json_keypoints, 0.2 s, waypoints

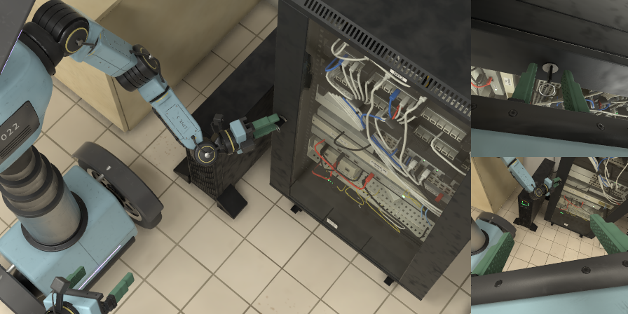R 442 -86 1010, -17 84 -51, 83 41 39, 110. L 369 559 625, 43 90 1, -2 -1 100, 36. Camera 948 -221 2543, -28 30 -91, 76 65 -2
{"right": {"points": [463.1, -186.7, 1071.8, 388.6, -112.2, 985.0, 496.0, -59.2, 1035.7]}, "left": {"points": [317.5, 450.6, 623.8, 368.9, 558.6, 653.3, 369.9, 559.0, 597.3]}}

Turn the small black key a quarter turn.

{"right": {"points": [463.2, -186.7, 1071.7, 388.6, -112.2, 985.0, 495.9, -59.2, 1035.7]}, "left": {"points": [318.7, 453.3, 624.5, 370.1, 561.4, 653.6, 371.0, 561.6, 597.6]}}
